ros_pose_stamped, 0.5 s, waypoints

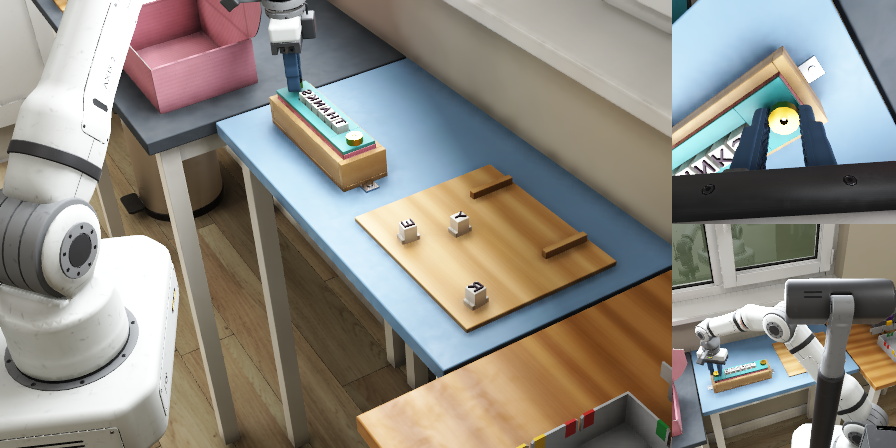R 362 548 82, 1 -1 -100, 10 99 -1, 24. Camera 398 -949 877, 0 81 -59, 99 -7 -9
pose: {position: {x: 0.3615, y: 0.5484, z: 0.0821}, orientation: {x: 0.052, y: 0.999, z: -0.003, w: 0.003}}
gripper: {position: 0.0242}

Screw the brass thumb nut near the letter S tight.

pose: {position: {x: 0.3615, y: 0.5486, z: 0.0810}, orientation: {x: 0.054, y: 0.999, z: -0.003, w: 0.003}}
gripper: {position: 0.0392}
